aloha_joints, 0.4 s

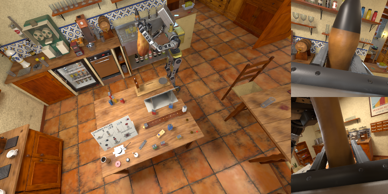R joints 59 0 -23 122 -161 69 20, 485 10 592, 78 59 22, 60 -80 -3, 54. L joints 100 23 -48 72 -41 48 -35, 476 -21 724, 3 -98 18, -100 -3 0, 47. Torso joints 484. Base. Camera 642 1571 1421, -1 -55 -83, -96 22 -14
[1.749, 0.403, -0.838, 1.261, -0.718, 0.837, -0.604, 0.43, 1.023, -0.006, -0.410, 2.131, -2.815, 1.200, 0.349, 0.49, 0.484, 0.000, 0.000, 0.000]

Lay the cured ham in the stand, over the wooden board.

[1.762, 0.410, -0.838, 1.271, -0.718, 0.830, -0.589, 0.33, 1.038, -0.017, -0.414, 2.132, -2.827, 1.204, 0.354, 0.41, 0.485, 0.010, 0.001, 0.177]
